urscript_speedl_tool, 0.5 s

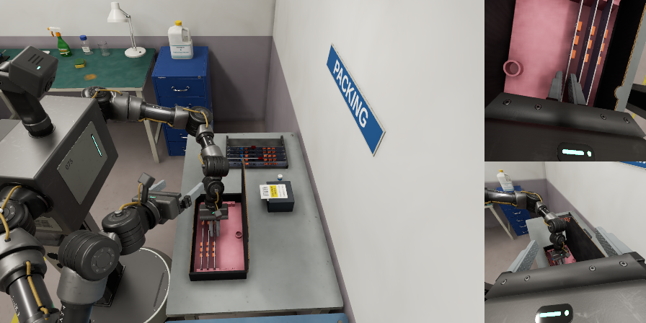R -152 606 500, 38 34 86, 92 -27 -29, 110. L -90 1052 629, 2 91 -42, -100 0 -5, 13. Base. Camera 1086, 1 71 70, 100 -2 0

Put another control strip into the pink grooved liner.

speedl(in_tool([0.000, 0.000, 0.000, 0.00, 0.00, 0.00]), a=5) # right
rq_move(0) # right
speedl(in_tool([-0.004, -0.008, -0.153, 0.09, 0.00, -0.19]), a=5) # left
rq_move(224) # left
set_base([0.000, 0.000, 0.000])
